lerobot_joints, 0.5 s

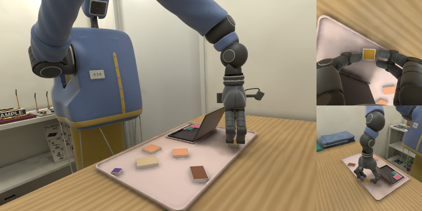R joints 122 -6 -129 95 -45 28 -117, 711 191 25, -1 0 -100, 62 -78 -1, 36, tips 0 -30 159, 15 29 160, -15 29 160. Torso joints 539. Camera 1055 -328 260, -81 55 -18, 57 82 -7
{"j1.pos": 122.0, "j2.pos": -5.8, "j3.pos": -128.7, "j4.pos": 95.4, "j5.pos": -45.4, "j6.pos": 28.3, "j7.pos": -117.2, "grip.pos": 24, "thumb_x.pos": 0.0, "thumb_y.pos": -29.9, "thumb_z.pos": 158.8, "index_x.pos": 15.2, "index_y.pos": 28.8, "index_z.pos": 159.9, "middle_x.pos": -15.2, "middle_y.pos": 28.5, "middle_z.pos": 160.3, "t1.pos": 539.5}

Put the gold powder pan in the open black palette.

{"j1.pos": 120.0, "j2.pos": -5.3, "j3.pos": -127.5, "j4.pos": 95.1, "j5.pos": -47.4, "j6.pos": 26.7, "j7.pos": -118.1, "grip.pos": 18, "thumb_x.pos": 0.0, "thumb_y.pos": -26.6, "thumb_z.pos": 158.6, "index_x.pos": 15.2, "index_y.pos": 22.8, "index_z.pos": 160.0, "middle_x.pos": -15.2, "middle_y.pos": 23.5, "middle_z.pos": 160.3, "t1.pos": 539.6}
